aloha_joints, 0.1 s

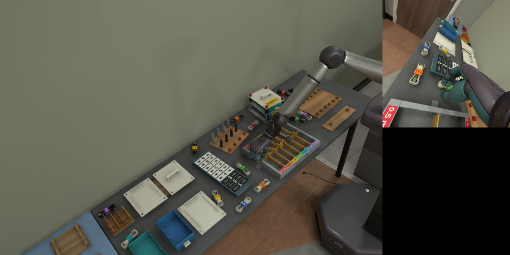R joints -40 70 20 74 53 5 -88, 400 553 100, 2 6 -100, 21 98 6, 14, tips 15 32 124, 24 61 125, 6 62 125, -10 40 66, -22 39 59. Torso joints 826. Base. Camera -288 1368 1298, 63 -41 -66, -63 -77 -12
[-0.704, 1.216, 0.344, 1.297, 0.927, 0.083, -1.536, 0.15, 0.015, 0.032, 0.124, 0.024, 0.061, 0.125, 0.006, 0.062, 0.125, -0.010, 0.040, 0.066, -0.022, 0.039, 0.059, 0.826, 0.000, 0.000, 0.000]

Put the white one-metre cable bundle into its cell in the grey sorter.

[-0.707, 1.216, 0.340, 1.296, 0.928, 0.087, -1.534, 0.15, 0.015, 0.032, 0.125, 0.023, 0.061, 0.125, 0.006, 0.062, 0.125, -0.010, 0.040, 0.066, -0.021, 0.039, 0.059, 0.826, 0.022, 0.036, 0.002]
